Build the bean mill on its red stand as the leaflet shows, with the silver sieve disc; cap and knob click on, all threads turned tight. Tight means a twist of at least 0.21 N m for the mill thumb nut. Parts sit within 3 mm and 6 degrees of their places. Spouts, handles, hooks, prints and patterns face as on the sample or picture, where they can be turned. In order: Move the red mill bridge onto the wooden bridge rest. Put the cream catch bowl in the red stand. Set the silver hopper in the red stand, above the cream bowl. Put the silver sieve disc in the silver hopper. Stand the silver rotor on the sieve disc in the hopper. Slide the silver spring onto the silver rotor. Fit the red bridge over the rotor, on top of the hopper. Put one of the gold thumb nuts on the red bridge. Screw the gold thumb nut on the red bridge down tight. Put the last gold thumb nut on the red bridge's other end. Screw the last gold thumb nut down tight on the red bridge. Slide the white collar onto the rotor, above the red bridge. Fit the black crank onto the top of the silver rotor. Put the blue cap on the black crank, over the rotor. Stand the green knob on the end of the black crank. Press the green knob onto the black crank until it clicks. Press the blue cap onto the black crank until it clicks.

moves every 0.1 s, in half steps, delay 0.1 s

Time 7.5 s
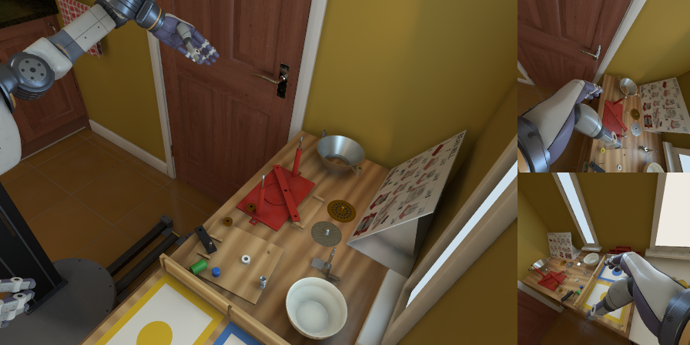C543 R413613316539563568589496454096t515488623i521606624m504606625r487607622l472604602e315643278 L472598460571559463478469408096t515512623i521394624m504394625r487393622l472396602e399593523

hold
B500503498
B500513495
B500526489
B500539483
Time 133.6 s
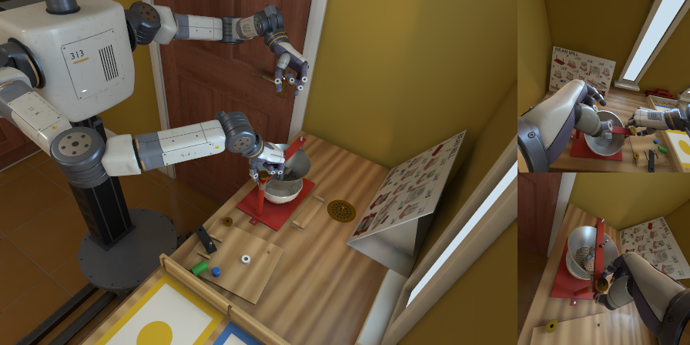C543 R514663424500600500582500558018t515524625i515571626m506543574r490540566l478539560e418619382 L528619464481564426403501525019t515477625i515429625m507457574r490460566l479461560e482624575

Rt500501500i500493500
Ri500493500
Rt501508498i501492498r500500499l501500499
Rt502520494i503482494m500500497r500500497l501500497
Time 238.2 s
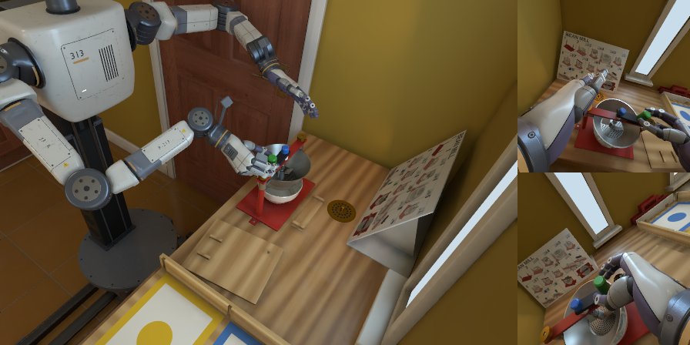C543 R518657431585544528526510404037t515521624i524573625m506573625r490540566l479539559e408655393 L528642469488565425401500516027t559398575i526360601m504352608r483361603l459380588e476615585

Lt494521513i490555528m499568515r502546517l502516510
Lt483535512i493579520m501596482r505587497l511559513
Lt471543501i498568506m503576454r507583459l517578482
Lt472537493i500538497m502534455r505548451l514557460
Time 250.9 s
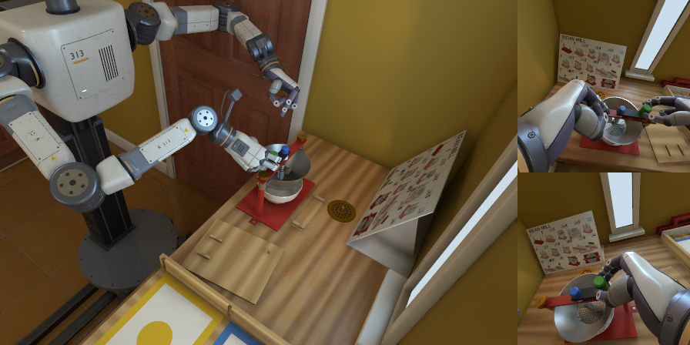C543 R519654432562564545558501419020t515529624i524565625m506564625r490541556l478541551e409642383 L527642468487571431402502520000t521456580i518452625m506456574r490460566l478461560e477615584

Rt500498500i500502500m501502500
Rt500496500i500504500m500504500
Rt500493500i499507500m500508500r500499502l501500502
Rr500500504
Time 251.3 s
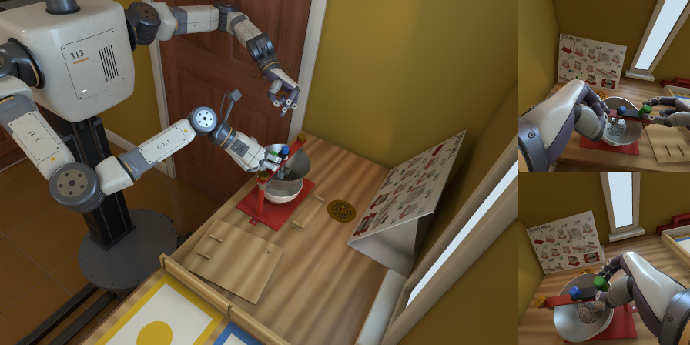C543 R519654432562564545558501419025t515527624i524567626m507567625r490541557l478540552e409642383 L527642469487571431402502520000t521456580i518452625m506456574r490460566l478461560e477615584

Rm500503500r500499503l501499505
Rl500499503
R500492500r499501504l500500503
R500476500r499501504l500500502
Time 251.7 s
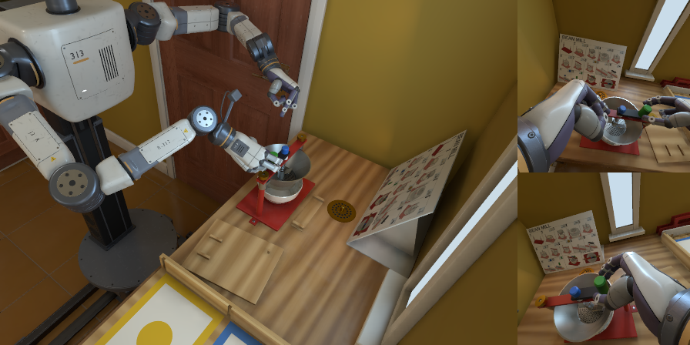C543 R519654432562564545558502419037t515521624i524573626m506572625r491540561l479540556e409642383 L527642469487571431402502520000t521456580i518452625m506456574r490460566l478461560e477615584

R500460500r500500504
R500454500r500500502l500500502
R500462500r500499501l500500501e508476494
hold
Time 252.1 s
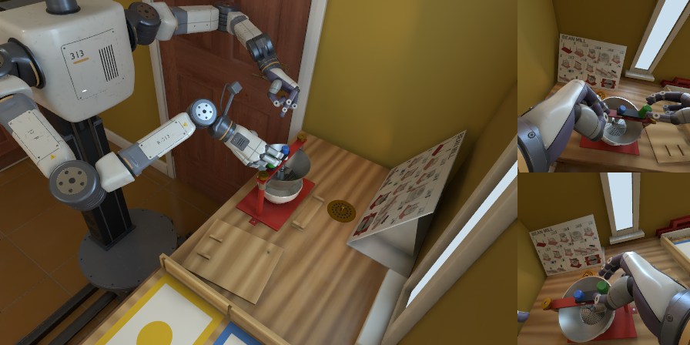C543 R519648432562564545558502419037t515521624i524573626m506572625r490541565l478540558e410639382 L527642469487571431402502520000t521456580i518452625m506456574r490460566l478461560e477615584

Rl501499501
hold
hold
R501516498
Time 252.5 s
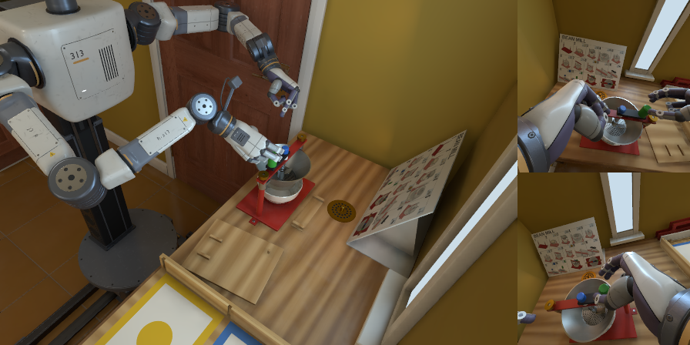C543 R519646432562564545558501419037t515521624i524573626m506572625r490540566l479539560e411637382 L527642469487571431402502520000t521456580i518452625m506456574r490460566l478461560e477615584

R501530496
R501538496
R501532496498498499500t500504500i500495500m500496501
R500528500t500505499i500497499m500499500l500500499
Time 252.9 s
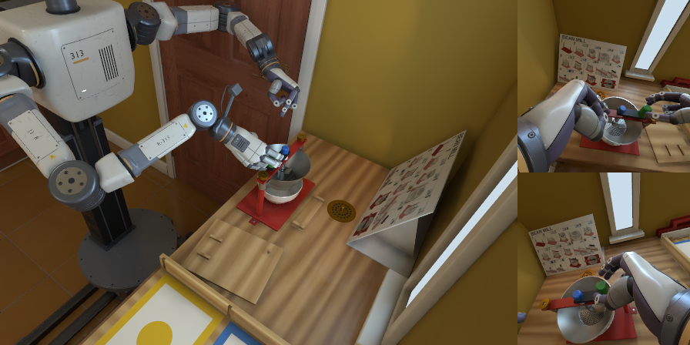C543 R519651432562564545558501419037t515521624i524573626m506572625r490540566l479539560e410640382 L527642469487571431402502520000t521456580i518452625m506456574r490460566l478461560e477615584

R500522500500500500500t500504500i500496500m500497500l500501500
R499512502t500503499
Rt500498500i500501500m499500500
Rt500504499i500498499m500498499l500500499
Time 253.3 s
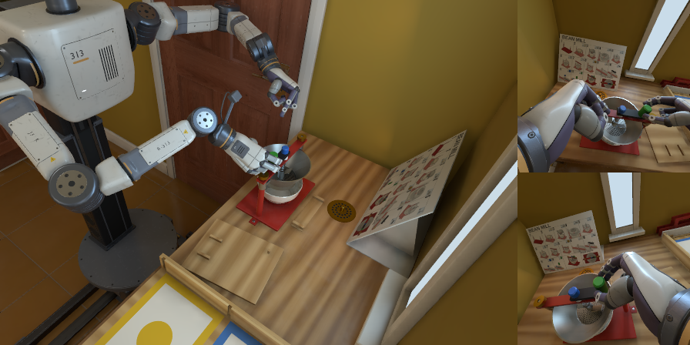C543 R519655432562564545558501419028t515526624i524568625m506569625r490540566l479540560e409642382 L527642469487571431402502520000t521456580i518452625m506456574r490460566l478461560e477615584

Rt500503501i500495500m500495500l500499500
Ri500496500m500496500
Rt500503501i500496501m500496501
Rt500498500i500501500m500496500
Rm500495500 L500500500
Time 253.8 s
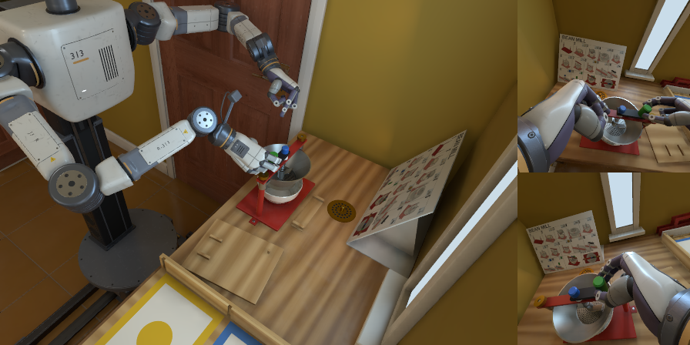C543 R519655432562564545558501419023t515528625i524565626m506565625r490540566l478539560e409642382 L526642469487571431402502520000t521456580i518452625m506456574r490460566l478461560e477615584

Rt500506499i500497499m500499499
Rt501513497i500494499m500499499r500501498l500501498
Rt501515497i499493499m500498499r500500497l501500497
Rt501511497m500496498r500500497l501501497
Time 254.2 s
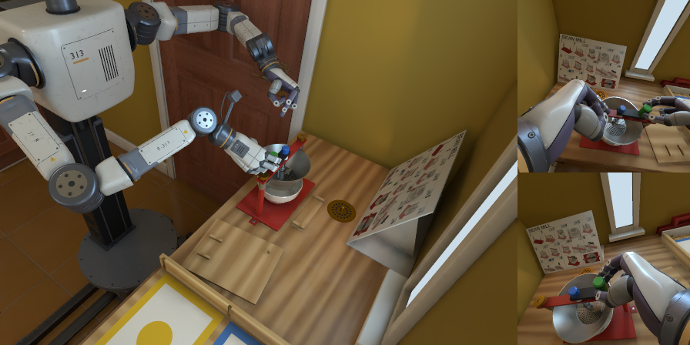C543 R519655432562564545558501419021t515528625i524565625m506564625r490540565l478539559e409642382 L526642468487571431402502520000t521456580i518452625m506456574r490460566l478461560e477615584

Rm500495498r500500497l501501497
Ri499493498r500500497
Rt501511497r500500497l500500498
Rr500501497l500500498
Rl500500498
Rt502512497r500501498l500501498
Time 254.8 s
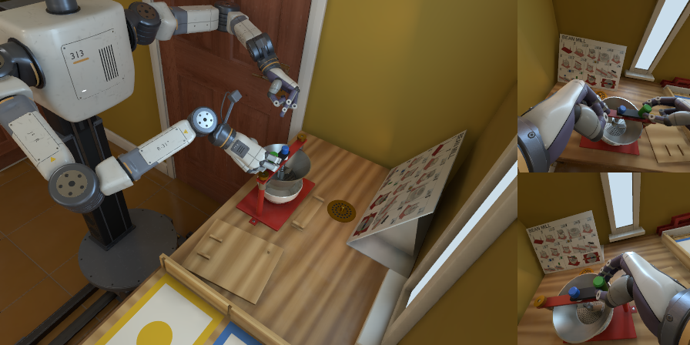C543 R519655432562564545558501419020t515529624i524564626m506564625r490541559l479540554e409642382 L526642469487571431402502520000t521456580i518452625m506456574r490460566l478461560e477615584

R501498503r500501498l500501498
R501496504
hold
R499500502i499493498r499501499l500501499
R500502500
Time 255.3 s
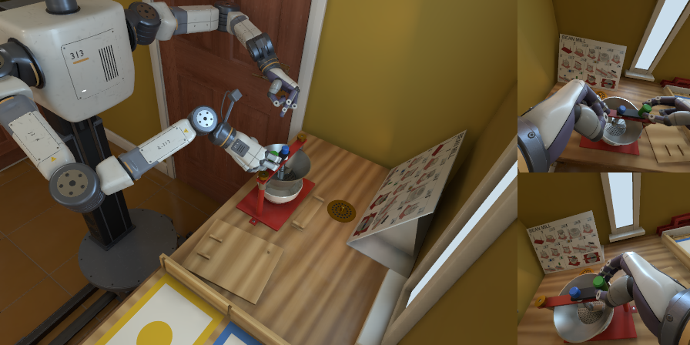C543 R519654432562564545558501419020t515529624i524564626m506564625r490542557l478541552e409642383 L526642468487571431402502520000t521456580i518452625m506456574r490460566l478461560e477615584

Rt501506499i499497499m500497499
R501502498t499500500i500501500m500500501r501499501l500499501
Rt500498500i500502500m500502500
Rt500496500i500504500m500504500
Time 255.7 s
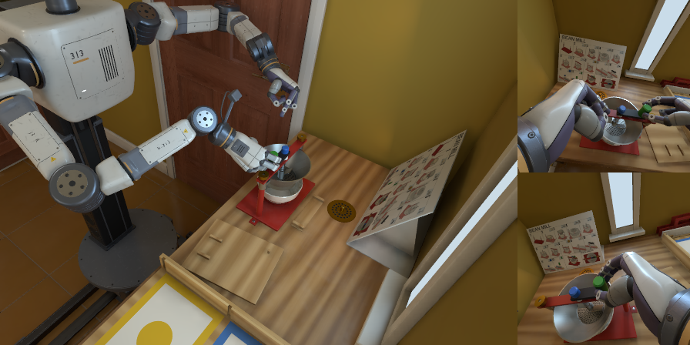C543 R519654432562564545558501419021t515528625i524565626m506564625r490542556l478542551e409642383 L526642468487571431402502520000t521456580i518452625m506456574r490460566l478461560e477615584

Rt500492500i500508500m500509500r500499502l501500501
Rt500494500m500507500r499500504l501499504
Ri500504500r500499503l501499503
Rr500501504
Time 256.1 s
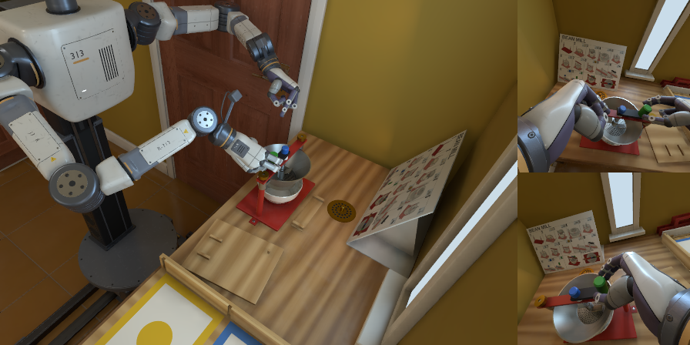C543 R519655432562564545558501419036t514522625i524572626m506572626r490541559l478541553e409642383 L527642469487571431402502520000t521456580i518452625m506456574r490460566l478461560e477615584

Rr500500504l501498503
hold
R500492500
R500476500r500500502l500500501e506482494
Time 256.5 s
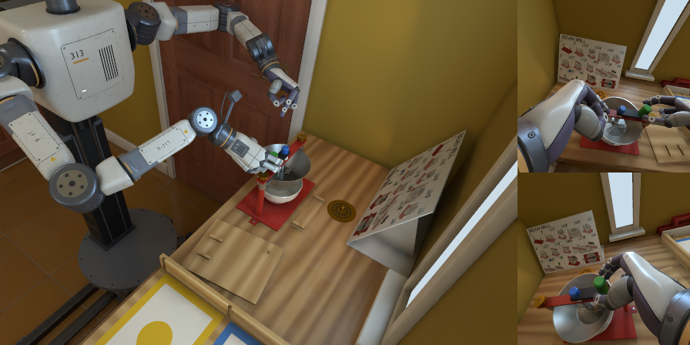C543 R519655432562564545558501419038t514521625i524573626m506573625r490541564l479538558e409642383 L526642469487571431402502520000t521456580i518452625m506456574r490460566l478461560e477615584

R499460502
R500454500l500501501
R500462500
R500480500l500501501
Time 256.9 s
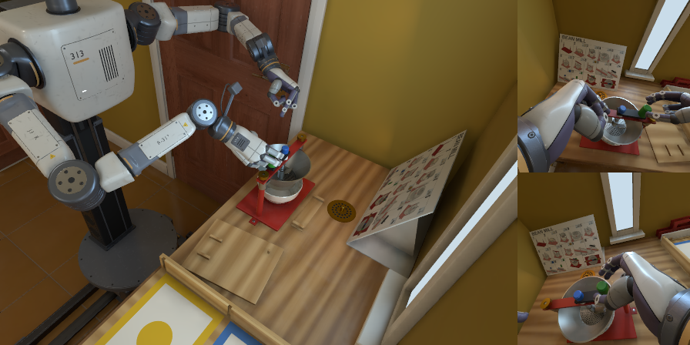C543 R519648432562564545558501419038t514521625i524573626m506573625r490541566l479538559e410639382 L526642469487571431402502520000t521456580i518452625m506456574r490460566l478461560e477615584

Rl500500501
R500500500
hold
R496500499
R476494497
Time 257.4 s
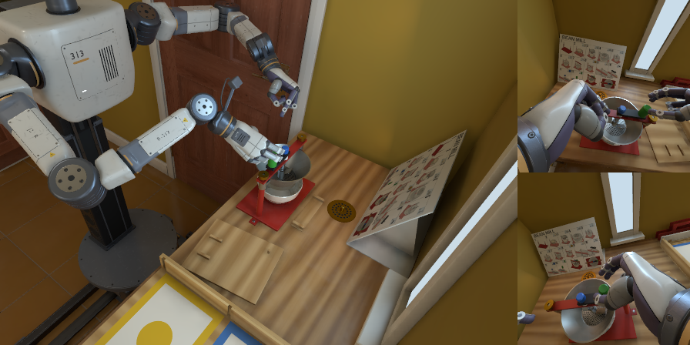C543 R519646432562564545558501419038t514521625i524573626m506573625r490541566l479539560e411638382 L527642469487571431402502520000t521456580i518452625m506456574r490460566l478461560e477615584

R453488496
R429482493e465500464
R417478491e459498458
R409476490e453498456
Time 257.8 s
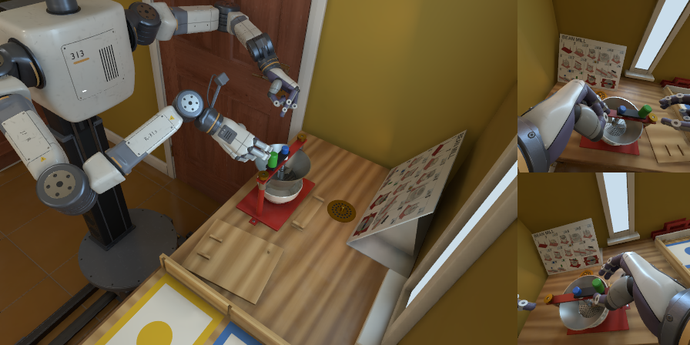C543 R508643431562564545558501419038t514521625i524573626m506573625r490541566l479539560e407638378 L527642469487571431402502520000t521456580i518452625m506456574r490460566l478461560e477615584

R412478494e457500464
R428482495e463498470
R447486496
R469492499
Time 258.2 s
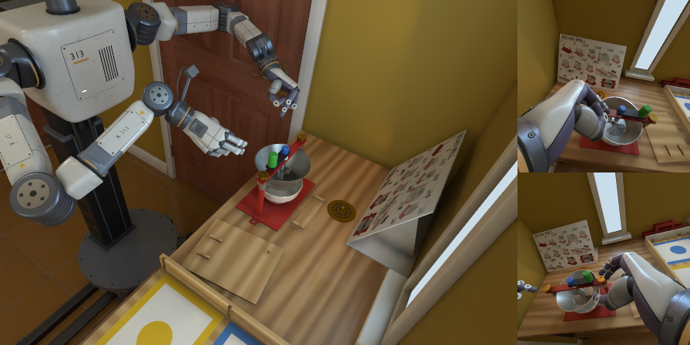C543 R492639430562564545558501419038t514521625i524573626m506573625r490541566l479539560e398638370 L526642469487571431402502520000t521456580i518452625m506456574r490460566l478461560e477615584

R484498499
R494500500
hold
hold
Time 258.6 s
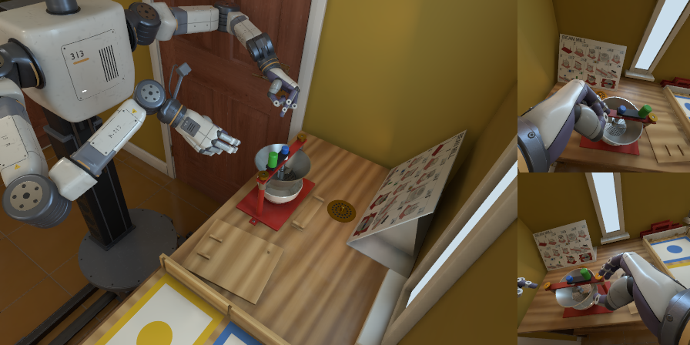C543 R489638430562564545558501419038t514521625i524573626m506573625r490541566l479539560e395638368 L527642469487571431402502520000t521456580i518452625m506456574r490460566l478461560e477615584

hold
Lt500500502i499497501m500501501
Lt499502518i498483504m500500512r500501505l500501500
Lt497519538i500462504m499487533r500499524l501503514
Lt495542540i502453500m498456546r498473550l499490538
Lt495552523i504466497m499443536r497445549l495456546
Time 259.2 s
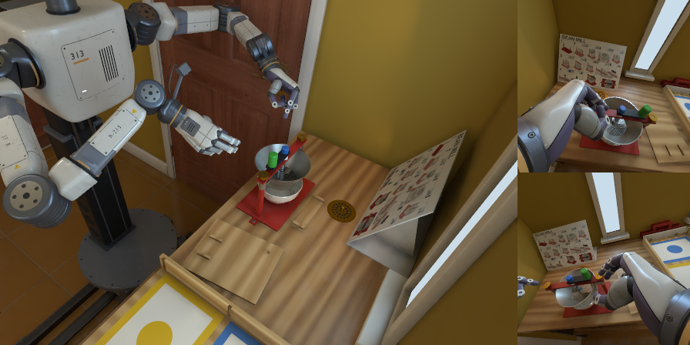C543 R489638430562564545558501419038t514521625i524573626m506573625r490541566l479539560e395638368 L526642469487571431402502520000t520459600i516434629m505455590r490462575l478463564e477615584

Li504478495m499458515r497437527l494435526
Lt499518498m500478501r500465506l496451504
Lt500506498m500490499r501482498l499475493
Ll500491495
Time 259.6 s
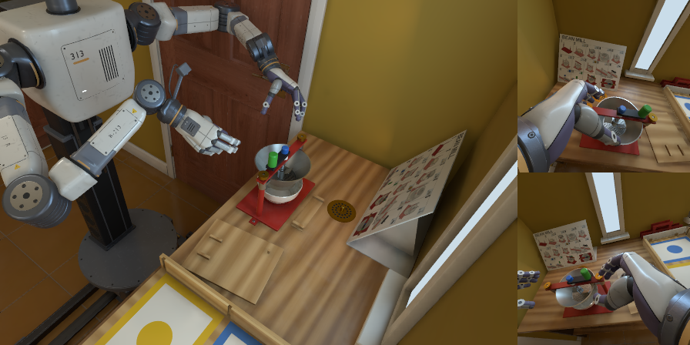C543 R489638430562564545558501419038t514521625i524573626m506573625r490541566l479539560e396638368 L526642469487571431402502520096t515510624i521399626m504398625r487400623l472402606e477615584

hold
Lt500501500r500498499
hold
hold
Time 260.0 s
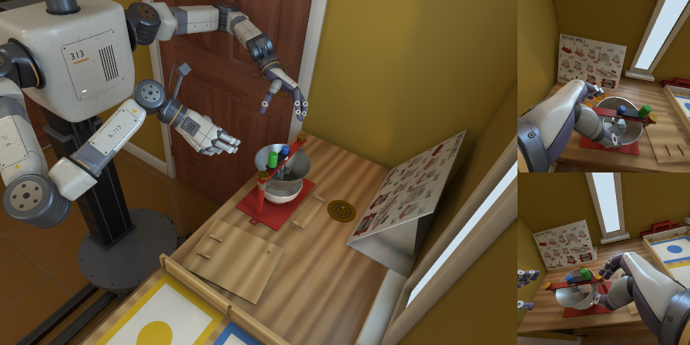C543 R489638430562564545558501419038t514521625i524573626m506573625r490541566l479539560e396638368 L526642469487571431402502520096t515512623i521399626m504394625r488394622l473399604e477615584

hold
hold
hold
hold
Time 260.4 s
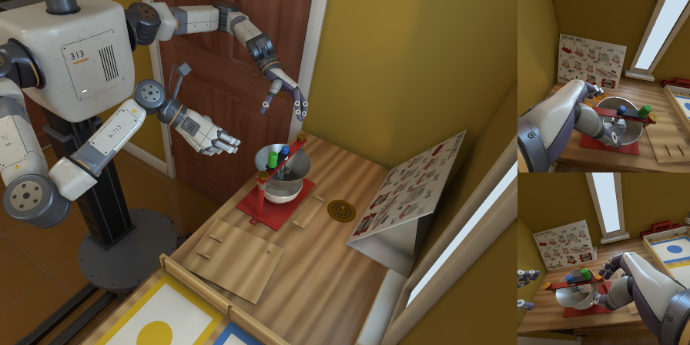C543 R489638430562564545558501419038t514521625i524573626m506573625r490541566l479539560e396638368 L526642469487571431402502520096t515512623i521399626m504394625r488393621l473399604e477615584

hold
hold
hold
hold
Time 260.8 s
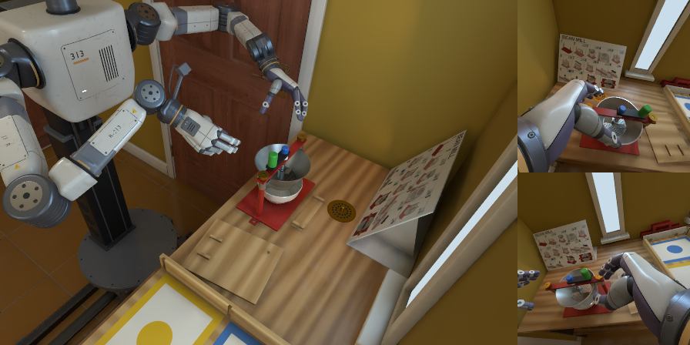C543 R489638430562564545558501419038t514521625i524573626m506573625r490541566l479539560e396638368 L526642469487571431402502520096t515512623i521399626m504394625r488393621l473399604e477615584

done
